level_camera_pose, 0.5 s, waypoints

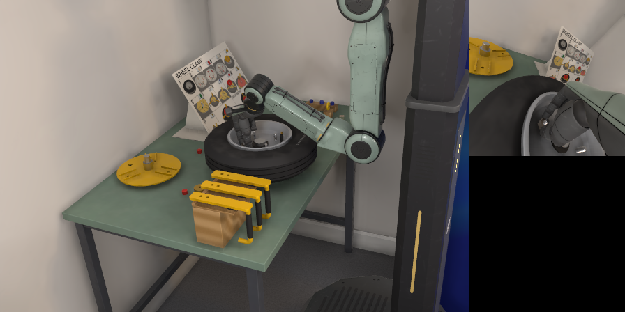R -31 800 1579, 0 100 0, -32 0 95, 3, tips 15 41 149, 23 73 150, 8 54 84, -14 51 74. Base. Camera 1647, -4 47 88, 100 8 0
R492700645500600500468500595003t500500500i500500500m500500500r500500500 B500500500

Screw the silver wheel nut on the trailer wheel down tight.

R492700645500600500467500594012t503494500i499506500r500500499
